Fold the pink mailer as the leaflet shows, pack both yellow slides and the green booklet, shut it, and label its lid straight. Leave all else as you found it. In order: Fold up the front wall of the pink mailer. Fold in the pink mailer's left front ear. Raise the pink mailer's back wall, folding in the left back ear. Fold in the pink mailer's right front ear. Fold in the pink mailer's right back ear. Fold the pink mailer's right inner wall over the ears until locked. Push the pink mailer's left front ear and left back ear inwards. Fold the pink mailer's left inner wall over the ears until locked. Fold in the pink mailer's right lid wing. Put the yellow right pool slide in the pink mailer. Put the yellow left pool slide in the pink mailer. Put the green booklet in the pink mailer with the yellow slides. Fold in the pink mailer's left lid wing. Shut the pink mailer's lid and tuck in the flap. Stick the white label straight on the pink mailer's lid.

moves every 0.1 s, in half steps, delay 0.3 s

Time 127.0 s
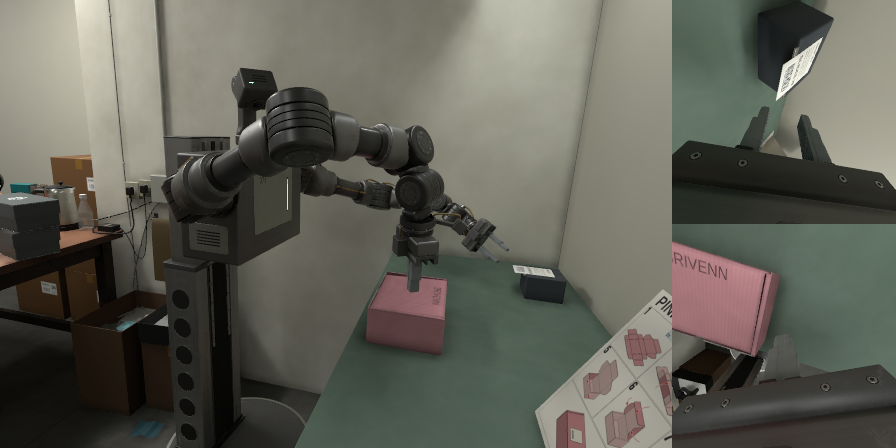C513 R543583443504599513522512403000e486503406 L639598555553543427547413483038e545565634

L526520489498500493500
L550538477495500486500
L553542473
L544526481498498493500
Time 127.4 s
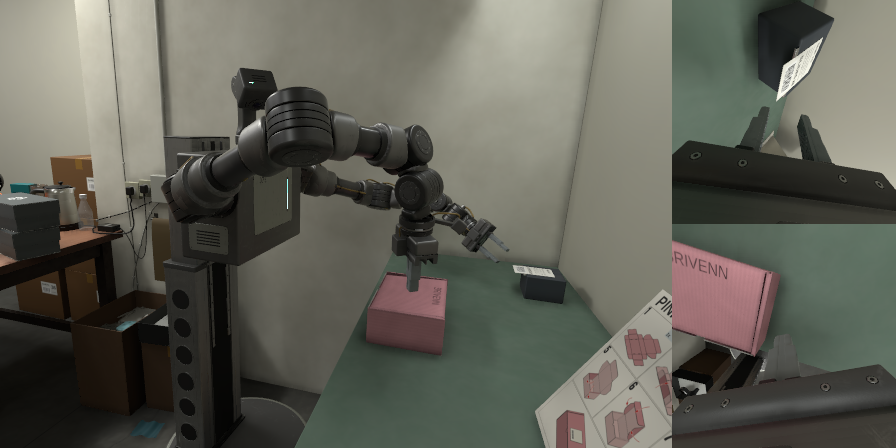C513 R543583443504599513522512403000e486503406 L639598555553543427546413483038e546565634

L533510490
L526508492
L518504493
hold
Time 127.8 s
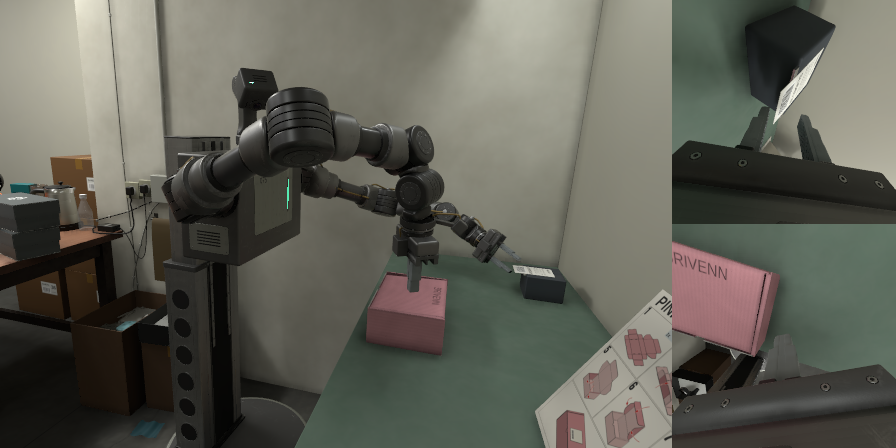C513 R543583443504599513522512403000e486503406 L649605551556538426541410485038e550569622

hold
hold
hold
hold
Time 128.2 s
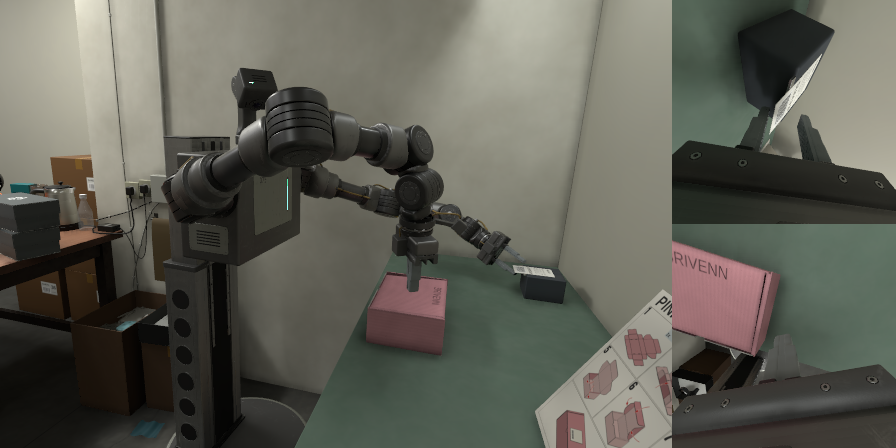C513 R543583443504599513522512403000e486503406 L652605550556538426541410485038e552569618

L500500500500500500462
hold
hold
hold
hold
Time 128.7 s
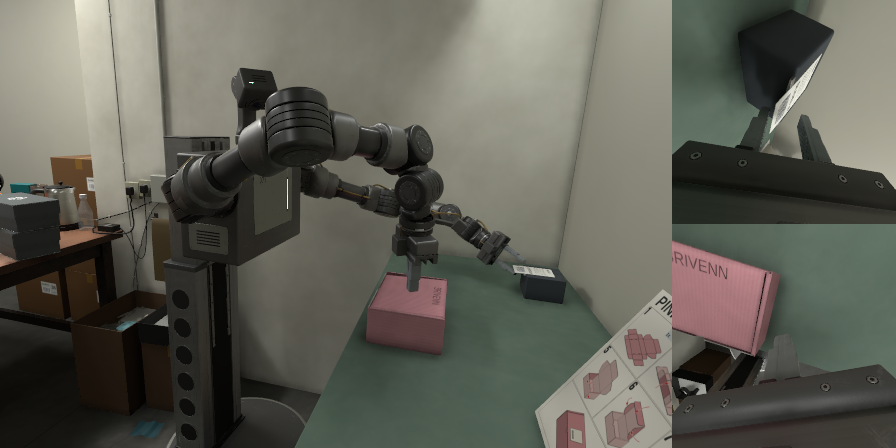C513 R543583443504599513522512403000e486503406 L652605550556538426541410485033e552569618

hold
hold
hold
L499488502
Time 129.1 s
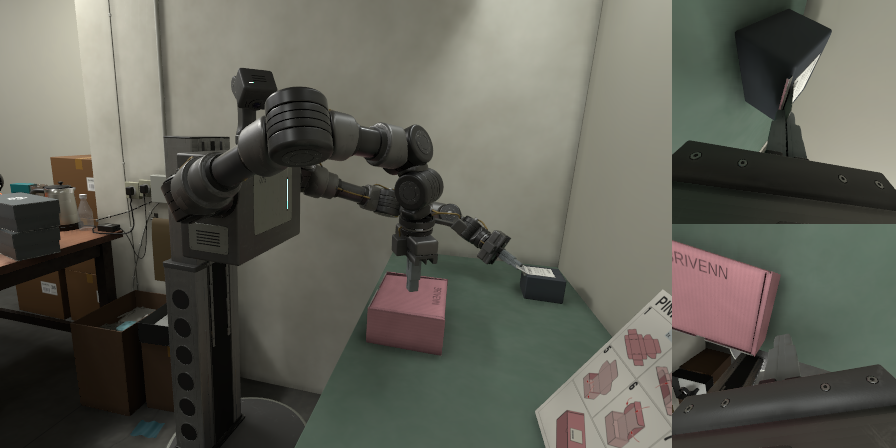C513 R543583443504599513522512403000e486503406 L652605550556537426540410485000e552568618

L500468500
L503444500
L503432500500500503500
L501418498502500507500
